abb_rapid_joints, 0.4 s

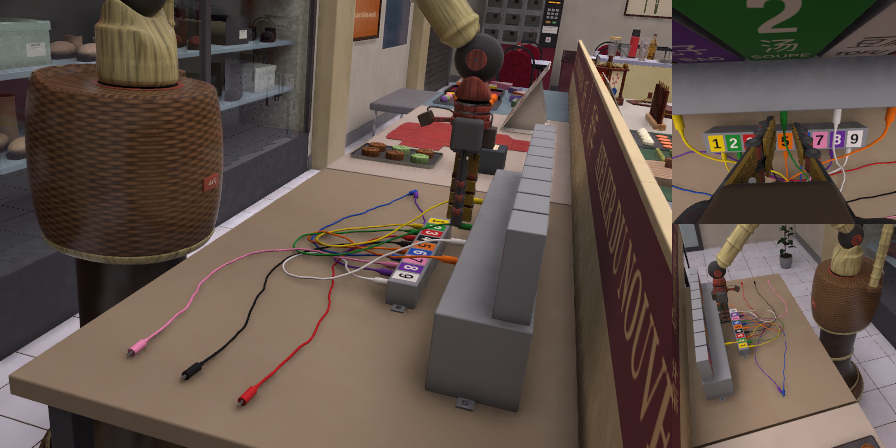R joints -1 40 30 68 0 41 0, 715 9 122, 1 0 -100, 0 -100 0, 26. Torso joints 348. Base. Camera 839 -1136 486, -28 90 -34, 94 32 7
MoveAbsJ [-0.7,40.4,30.1,67.9,0.1,41.0,0.4], vmax, fine, tool0;
g_MoveTo 26.3;
Set_torso [347.9];
Set_base [0.0,0.0,0.0];

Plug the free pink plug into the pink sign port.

MoveAbsJ [2.5,32.6,31.6,74.5,0.1,41.0,4.7], vmax, fine, tool0;
Set_base [0.1,0.0,0.0];
